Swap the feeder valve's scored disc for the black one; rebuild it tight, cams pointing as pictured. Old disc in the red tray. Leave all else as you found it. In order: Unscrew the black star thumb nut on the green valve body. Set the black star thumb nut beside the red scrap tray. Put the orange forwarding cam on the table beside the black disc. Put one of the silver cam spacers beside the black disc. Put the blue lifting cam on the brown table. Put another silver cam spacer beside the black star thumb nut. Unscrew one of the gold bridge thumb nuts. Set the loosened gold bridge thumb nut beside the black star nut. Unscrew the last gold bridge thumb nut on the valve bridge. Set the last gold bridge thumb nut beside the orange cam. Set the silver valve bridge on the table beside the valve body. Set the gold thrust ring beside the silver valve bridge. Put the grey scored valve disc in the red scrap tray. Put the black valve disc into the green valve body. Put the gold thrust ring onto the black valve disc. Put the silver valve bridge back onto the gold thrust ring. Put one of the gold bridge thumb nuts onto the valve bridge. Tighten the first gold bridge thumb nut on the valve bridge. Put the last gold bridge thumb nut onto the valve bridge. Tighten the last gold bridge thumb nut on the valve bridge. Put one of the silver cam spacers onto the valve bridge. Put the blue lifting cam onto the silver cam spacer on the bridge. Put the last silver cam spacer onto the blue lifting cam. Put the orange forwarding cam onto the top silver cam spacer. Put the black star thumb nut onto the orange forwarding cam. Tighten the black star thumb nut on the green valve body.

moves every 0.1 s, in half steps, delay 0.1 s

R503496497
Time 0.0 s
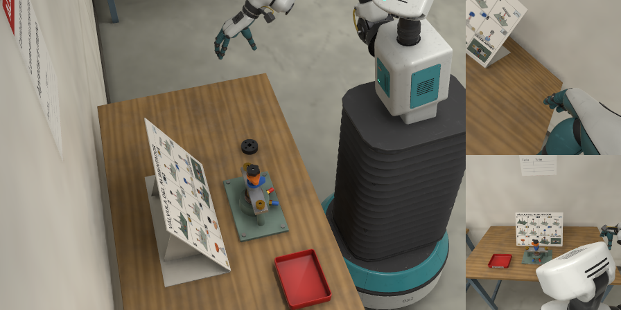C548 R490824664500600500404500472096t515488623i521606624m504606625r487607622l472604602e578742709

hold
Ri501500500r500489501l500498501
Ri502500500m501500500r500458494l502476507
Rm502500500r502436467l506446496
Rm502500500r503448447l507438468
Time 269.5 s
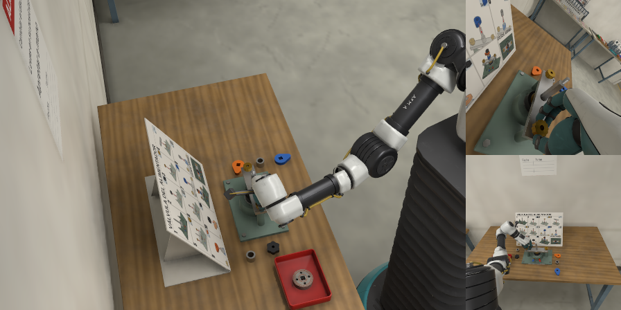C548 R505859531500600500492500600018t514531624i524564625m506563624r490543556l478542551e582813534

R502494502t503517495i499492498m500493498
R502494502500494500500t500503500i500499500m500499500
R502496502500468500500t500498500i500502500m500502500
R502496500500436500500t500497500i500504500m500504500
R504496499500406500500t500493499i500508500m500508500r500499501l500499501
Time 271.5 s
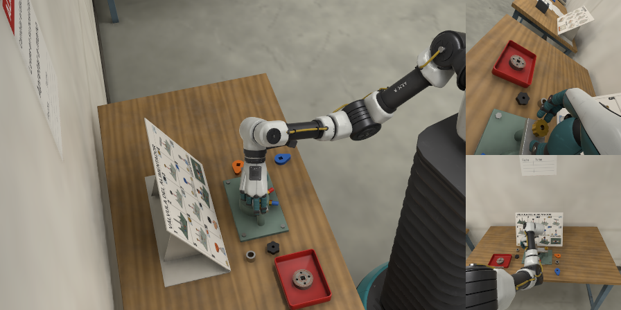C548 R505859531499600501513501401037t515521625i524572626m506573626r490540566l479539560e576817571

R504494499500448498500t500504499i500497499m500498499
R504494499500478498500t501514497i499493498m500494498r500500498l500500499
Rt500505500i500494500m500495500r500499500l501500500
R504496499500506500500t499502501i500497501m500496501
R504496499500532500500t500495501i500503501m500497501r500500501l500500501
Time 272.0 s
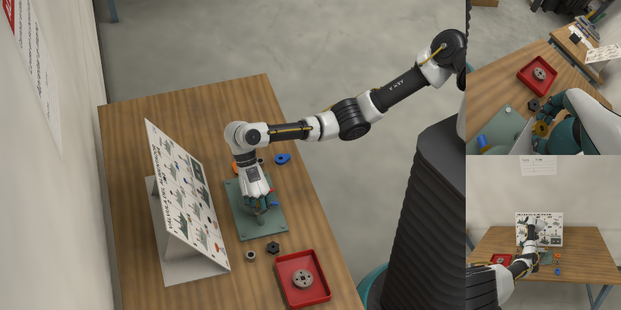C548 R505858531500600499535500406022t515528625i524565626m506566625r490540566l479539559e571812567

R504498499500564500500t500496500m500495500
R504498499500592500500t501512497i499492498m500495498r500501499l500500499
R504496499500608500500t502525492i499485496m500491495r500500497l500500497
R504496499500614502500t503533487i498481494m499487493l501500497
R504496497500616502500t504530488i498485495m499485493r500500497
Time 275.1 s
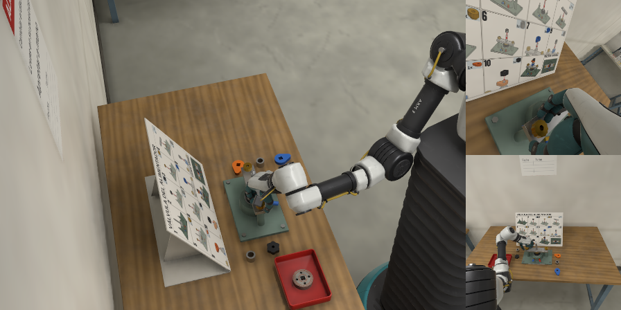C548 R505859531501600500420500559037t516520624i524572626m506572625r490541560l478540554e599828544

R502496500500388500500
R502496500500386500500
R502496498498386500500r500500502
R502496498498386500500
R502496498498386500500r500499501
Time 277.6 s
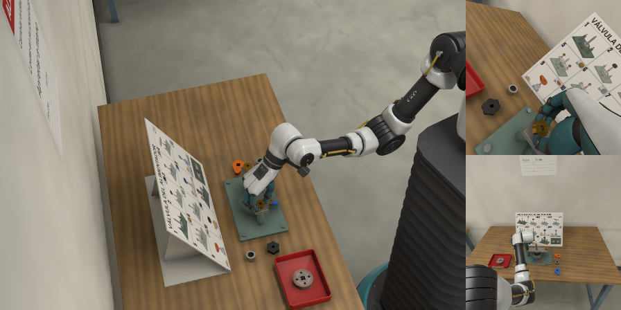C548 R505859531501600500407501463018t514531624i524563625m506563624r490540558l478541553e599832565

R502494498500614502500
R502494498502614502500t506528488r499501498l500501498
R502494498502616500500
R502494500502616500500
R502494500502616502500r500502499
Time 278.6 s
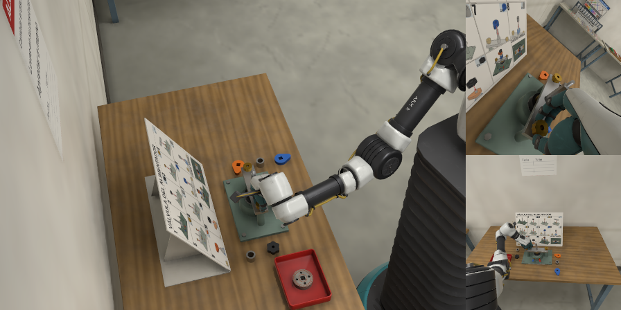C548 R505859531500600500487500599018t514530624i524563625m506563624r490543555l478542551e584814535

hold
R504494501500502500500
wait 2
Rt505522492i498489496m499491497
R502494502500494500500t502508498i499496499m500497499
R502494502500470500500t500499500i500501500m500501500
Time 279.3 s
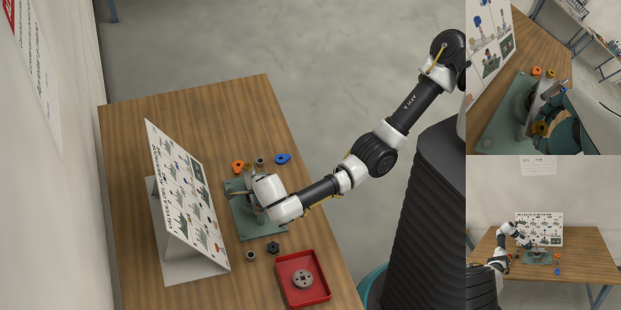C548 R505859531500600500492500600018t514530624i524563625m506563624r490543555l478542551e583813534

R502496500500442500500t500497500i500503500m500503500
R504496499500418500500t500496500i500505500m500506500
R504496499500406500500t500492500i500509500m500510501r500498504l500498504
R504498499500410500500t500494500i500507500m500506501l500499503
R502496498500424502500t501505500i499495500m500495501r500497510l501498508
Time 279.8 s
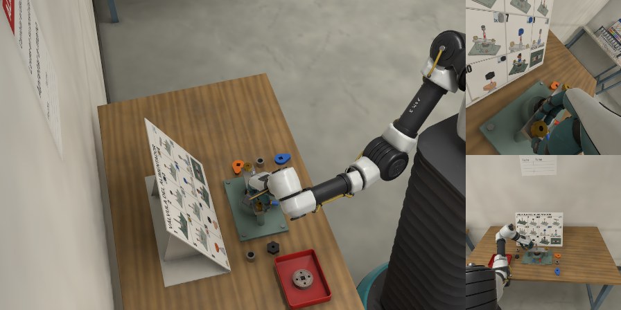C548 R505859531501600500438500578033t514523624i524571625m506571625r490542557l478541552e596825541

R502496498500452502500t501510500i499488500m500489500
Rt501506500i500494500m500495500l501499505
Rt501509498i500497499m500497498r500501501l500500501
R504498499500506500500t502520494i499493497m500494497r500501498l500500498
R502498500500528500500t503530488i498487495m500488494r500500497
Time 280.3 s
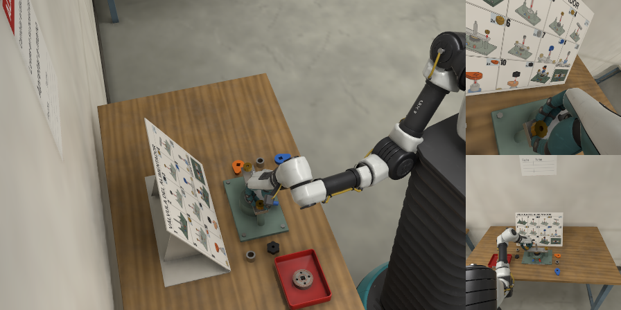C548 R505859531500600500419500558021t515529624i524565625m506564625r490540566l479539559e599828544

R502496500500556500500i498486495m499488495r500500497l501500497
R500496500500584500500t504529489i498486495m499487495r500500497
R500496500500596500500t507528489r500500497l501501498
R502496502502592500500r500500497l500501498
R504496501502578500500t511528489i497488496m499486494r500500497l500500498
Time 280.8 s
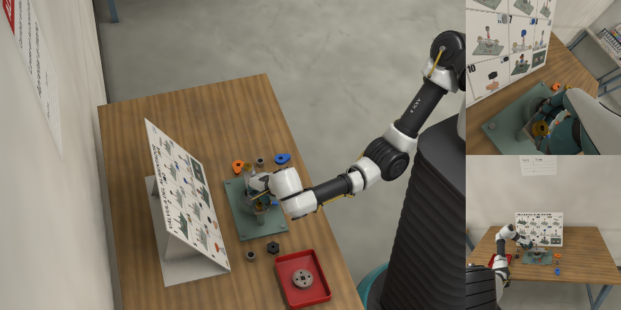C548 R505859531500600500464500593017t509531623i525562624m506564625r490540561l479540555e587817536

R505496503500550500500t513529489l500500498
Rm499485493r500501497l500501498
R507496503
hold
Rt513529488r500501499l500501499
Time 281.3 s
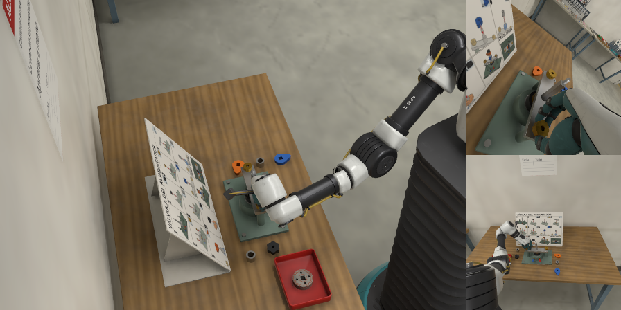C548 R505859531500600500492500600017t511531624i525562624m505564624r490541557l478542552e582813534

Rt507515495i498494498m500493497l500500499
Rt499500500i500499500m500500501r500500501l500500501
R506496501500484500500t499498500i500502500m500502500r500499501l500499501
R506496501500458500500t500497500i500504500m500504500
R504498499500430500500t502492500i500509500m500509500r500500502l500500501
R504498499500410500500t503492500i499510500m501508500r500500504l501498503
R504498499500404500500t504494500i499506500m501504500
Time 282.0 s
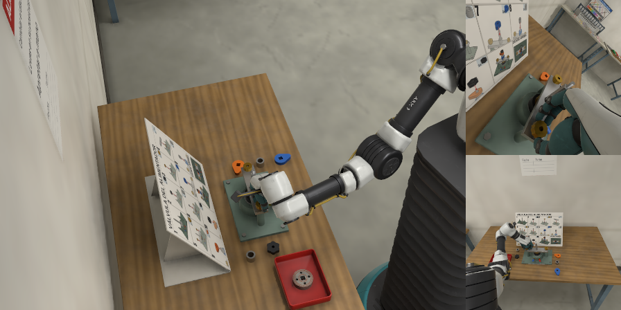C548 R505859531501600500460501592030t511524624i525568625m505571625r490541559l478541553e591821538

R504496499502414502500t503498500i499502500m501500500l501498503
R502496500502438502500t502513501i500490501m501489501r500500505l500500505
R502496498500468502500i500490501
Rt501511500i500489500m500490500
Rt501508497i499496499m500496498r499500500l501500500
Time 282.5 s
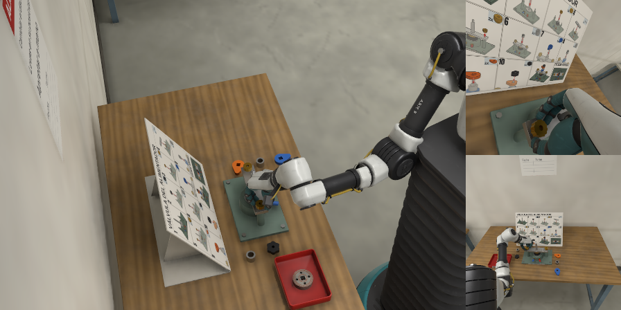C548 R505859531500600500419500558021t515529625i524565626m507565626r491541566l479539559e599828544

R502498500500516500500t502519493i498492497m499492496r499500497l500500497
R502498500500542500500t503526489i498489495m499488494l501500497
R502496498500570500500t504528489i498487495m499488494r500500497
R502496500500592500500t505528488i498486495m500488494r500500497l501501497
R502494500500596500500t508527489
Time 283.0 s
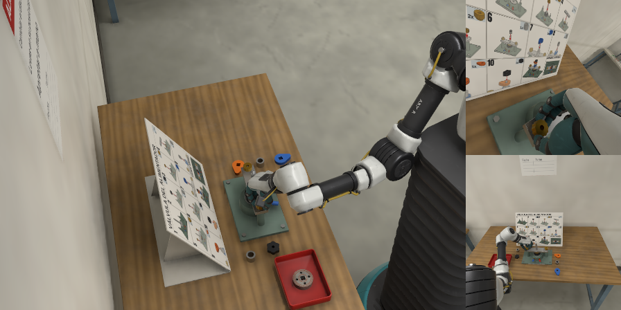C548 R505859531500600500442500581017t510532623i525564625m506563625r490540563l479539557e592822538

R502494502500588500500t511527489m500487494r500500497
R502494502500564500500t514526490r500501497l500500498
R504494501500532500500
R504492499500510500500t518526490i496490497m498485494r500501497l500500498
Rt519526489m499486494l500501498
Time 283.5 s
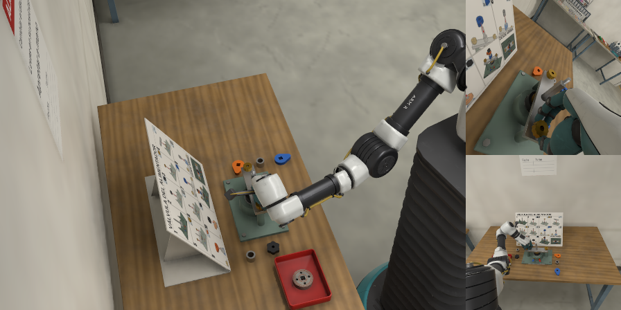C548 R505859531500600500491500600013t505534622i525561624m507563624r490541558l479540553e583813534

R502494500t520525490i496489496m499489495r500501498
Rt520524491m500491496
Rt520523491i497489496r500501499l500501499
Rt510512497i498494498m500496498
Rt499500500i500499500m501500500r500499500l500500501
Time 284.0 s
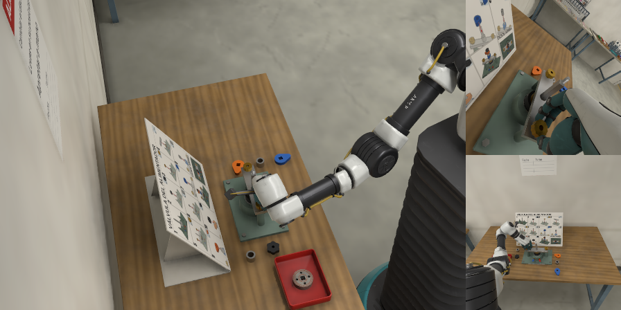C548 R505859531500600500491500600014t507533623i525563625m506561624r490542556l478542551e583813534

Rt499498500i500502500m500502500r500499501l500499501
Rt500496500i500504500m500504500
R502488498t504489500i500511500m500511500r500499502l500500501
R502478498t508487501i499511500m500513501r500499504l500500503
R501468494500494500500t508490501i499506500m500508501l501499504
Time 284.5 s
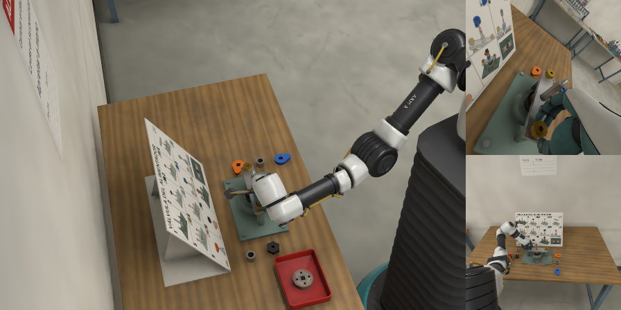C548 R505858531500600500492500600029t507525623i525571625m506569624r490541558l478541552e582812534

R500462488500480500500t505496501m500502501r500500506
R495464470500466500500t503501500i500498500m500498500l501498504
R490478449500452500500t501502500r500500504
R485496431500442500500t501502500
R482512426500438500500r500500502l500500502
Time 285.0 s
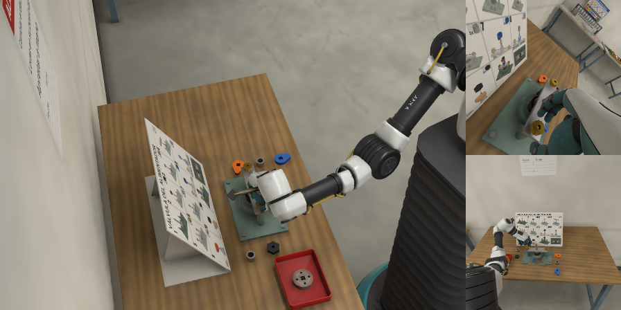C548 R503851524501600500466500594038t514520624i524573625m506573625r490540565l479539558e585813530

R482526428500438500500
R483536432500436502500
R486548439500436502500
R488556447498436502500
R492560461498440500500
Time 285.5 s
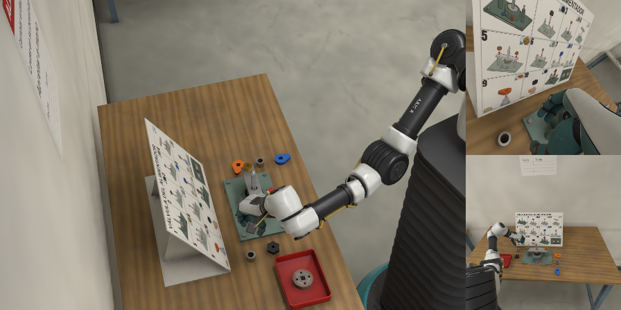C548 R498860507501600501422500563037t515521624i524573625m506573625r490540566l478539560e590814528

R496558474498448500500
R498548486498458502500
R501536494498470502500
R502520498500482502500
hold
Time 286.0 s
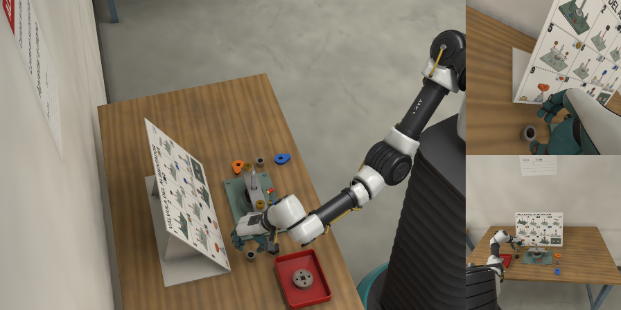C548 R497872502500600500405500530037t515521624i524573625m506573625r490540566l478539560e592818531

hold
hold
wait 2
R502498500
hold
R502498500
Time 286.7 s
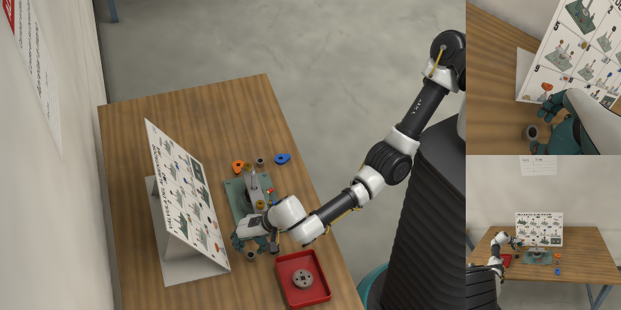C548 R496874502500600501404500528037t515521624i524573625m506573625r490540566l478539560e592818531

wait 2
R504504499
R504514499498500500500
R504526499
R504532499
R502526498
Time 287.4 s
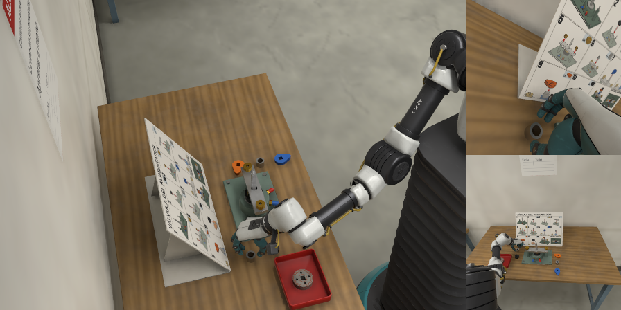C548 R497879502500600500404500528037t515521624i524573625m506573625r490540566l478539560e591818532

R502518500t500505500i500495500m500495500
Rt500511500i500489500m500489500
R504500499t500511500i500489500m500489500
Rt500502500i499500500m500499500
Rt501508498i499498499m500498498r500500498l500500498
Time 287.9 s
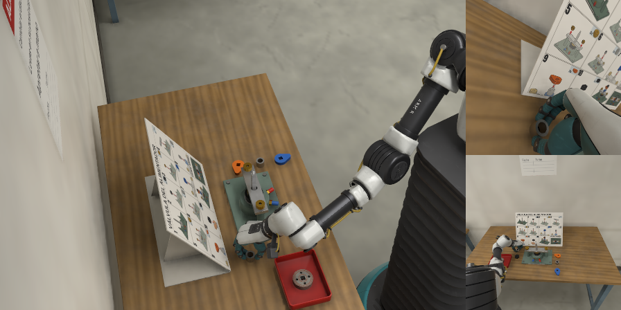C548 R497881502500600500404500529021t515528625i524565625m506565626r490540566l478539560e591818532

Rt502517495i498494498m500494497r500500497l501500497
Rt502520493i499490497m500491496
R502484500t502517494r500500497l501501497
R502470500t501518494i499489497m500489496r500500497
R502446500500506500500l501500498
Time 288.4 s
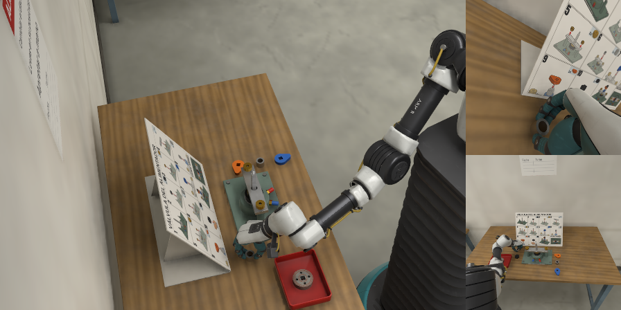C548 R497879502500600500404500528018t515531623i524565625m506565624r490540562l479540556e591818532

R504426501500514500500r500500497l500500498
R504404510500524500500
R503394520502532500500t502518494i498491497r500500497l500500498
R504392536502536500500
R506398548500536500500r499501498l500501498
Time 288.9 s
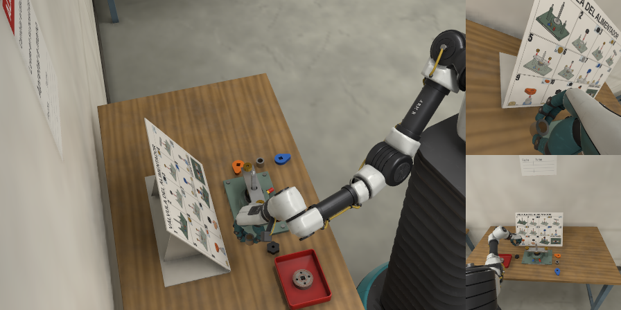C548 R497858506500600500412500548018t515531624i524564625m507564625r491540558l479539553e591817529

R508406564500538500500
R508414576500538500500
R510424588502538498500r500501499l500501499
R511438593502538498500
R510448600502538500500
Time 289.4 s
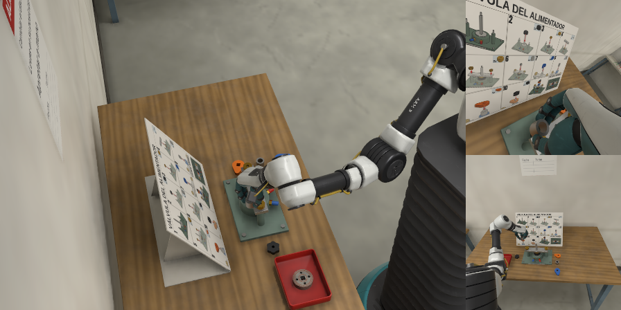C548 R499838525500600499432500573018t515531624i524564625m507564625r490541557l478541551e587816534

R510460602502538500500r500501499
R511470595502534500500
R510480586502528500500
R508488562500520500500
R506492540500514500500
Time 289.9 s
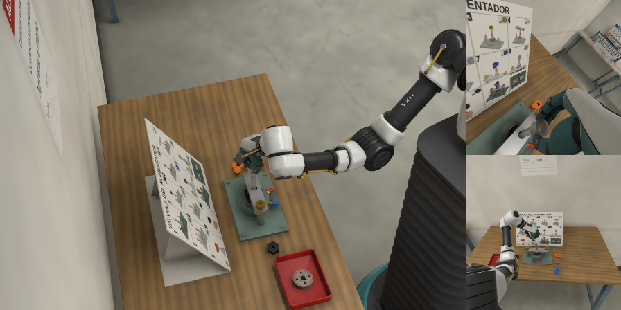C548 R500832547500600500453500588018t515531624i524564625m507564625r490542556l478541551e582818546

R505494517
hold
hold
R504510499502500500500
R504524497502500502500
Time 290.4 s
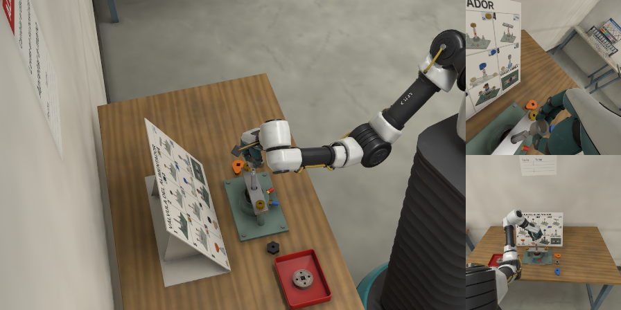C548 R501833549500600500456500590018t515531624i524564625m507564625r490542556l478541551e582818548

R506540497
R504544497503500504500
R504542497
R504538497
R502542500
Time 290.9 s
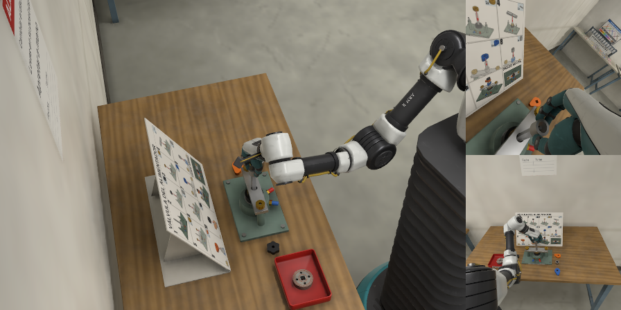C548 R501844549498600502456498590018t515531624i524564625m507564625r490542556l478541551e586822548

R502552500
R504556499
R504554499
R502540500
R502526500
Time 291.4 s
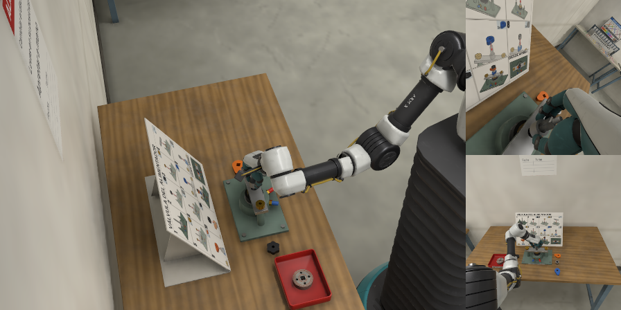C548 R501857549499600502456498590018t515531624i524564625m507564625r490542556l478541551e589824550

R502510500
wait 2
Rt501509498i499495499m500495499
Rt499500500i500499500m500499500
Rt500498500i500502500m500502500
R504496499t500496500i500504500m500504500
R504486497t500492500i500508500m500508500r500499502l500499501
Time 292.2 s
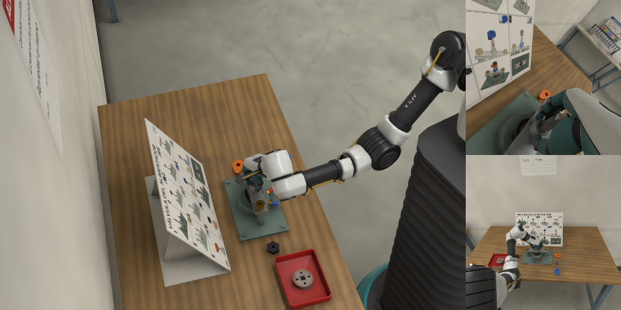C548 R501859549498600502456498590022t515528624i524565625m507566625r490542556l478541551e589824550

R504468497t500492500i500508500m500508500r500497503l501497503
R502442500i500505500m500505500r500499506l500498505
R502424500t500495500i500505500m500504500r500499504
R503424504t500493500i500506500m500506500r500500503l500500503
R507438509r500500502l500501503
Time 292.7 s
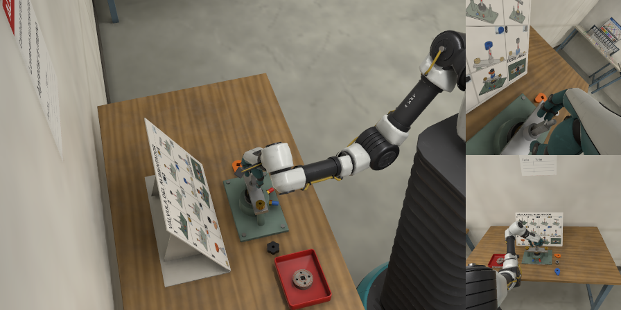C548 R501848549498600501456498590041t514519624i524575625m507575625r490540561l478539556e586822549

R517462528500498498500r500500502
R526484549500496498500r500500502l501500502
R538506573500494500500r500500502
R547518590500494500500r500500502l501500501
R550528597500494498500r500500502l500500501
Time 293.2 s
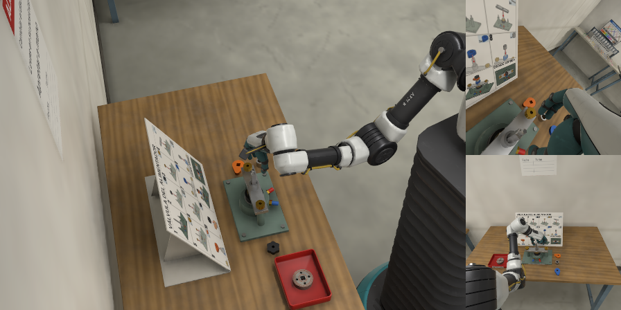C548 R506843561498600501453498588050t514514624i524579625m507580625r490540564l479539559e591828562

R550536597500494498500
R547546594500492500500
R547554590500492500500
R544564584500492498500
R538572573500492498500
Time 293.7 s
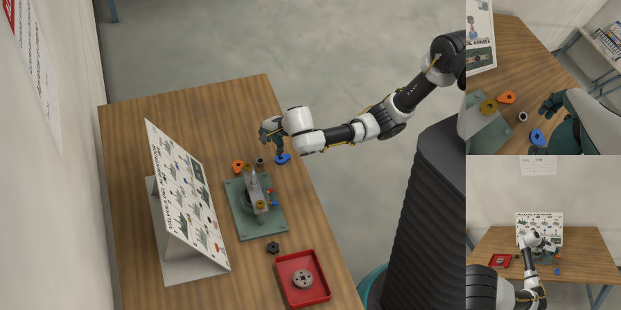C548 R518855585499600501448499585050t514514624i524579625m507580625r490540566l479539559e605831593

R529578554500494500500
R520576535500494500500
R511560518
R505540507500498500500
R500520500
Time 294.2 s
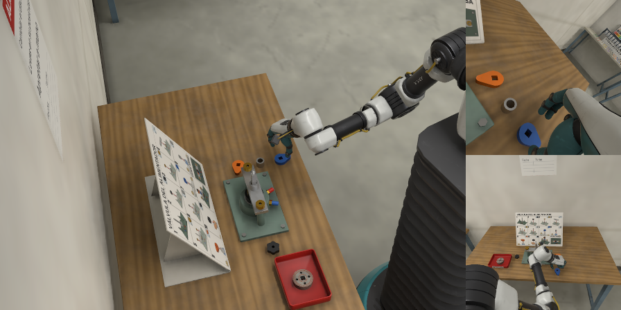C548 R523873596500600500444500583050t514514624i524579625m507580625r490540566l479539559e614830603

hold
hold
hold
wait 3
R499496496
hold
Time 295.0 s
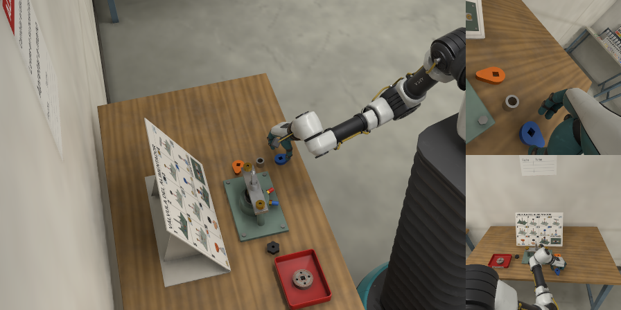C548 R523875596500600500443500582050t514514624i524579625m507580625r490540566l479539559e614830603

hold
hold
R502506500
R502516500
R502526500
R500532498
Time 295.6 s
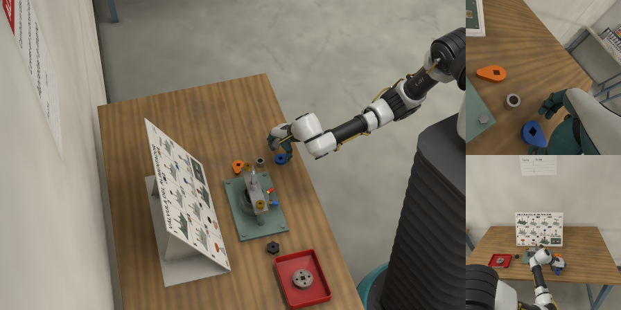C548 R523878596500600500443500582050t514514624i524579625m507580625r490540566l479539559e614831601

R500528498
R500520498t501506500i500494500m500495500
Rt501512500i500488500m500488500
R502502498500498500500t500512500
Rt500503500i499499500m500499500
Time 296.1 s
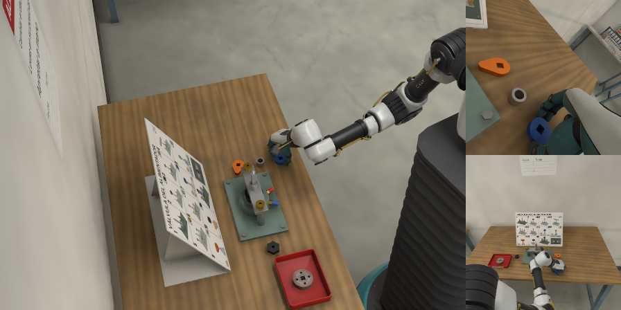C548 R523882596500600500443500582035t515521624i524571625m507571625r490540566l479539559e615832599

R502498498500500500500t501511498i499497499m499498499r500501498l500500498
Rt502522494i498492498m499493497r500500497
R502496498t502526492i498488497m499489496l501500497
R500484498i498487497m500489496r500500497
R500468498t502526492i499484496m500486495r500500497l501501498
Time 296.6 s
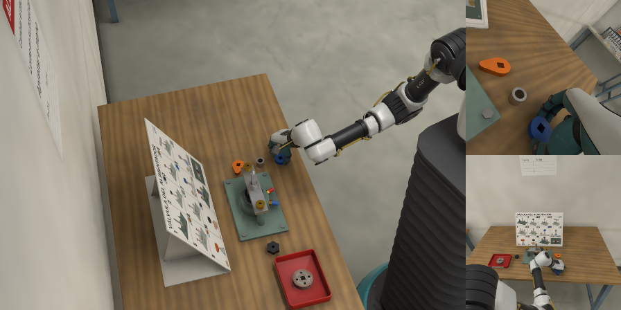C548 R523882596500600500443500582033t515524624i523572625m506572625r490540563l479539557e615831600

R498444498500502500500i499484496r500500497l501501498
R495422495r500500497l500500498
R481406485500504500500m500487496l500500498
R467400473500506500500r500501497l500500498
R453402459500506500500
